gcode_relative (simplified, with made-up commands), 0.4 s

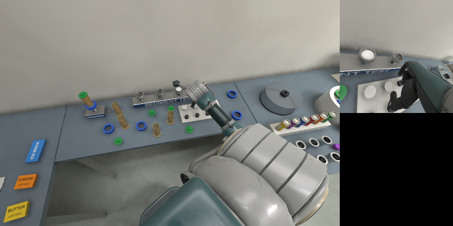R 398 -459 67, 1 1 -100, 39 -92 -1, 31, tips 16 15 108, 16 79 108, 6 43 74, -10 40 66, -22 39 59. Base. Head -38 58. Camera 106 -48 710, 42 -33 -85, -62 -78 0

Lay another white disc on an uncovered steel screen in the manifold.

G91 G1 X0.3 Y1.4 Z-28.6 A0.0 B0.0 C0.0 S31.7
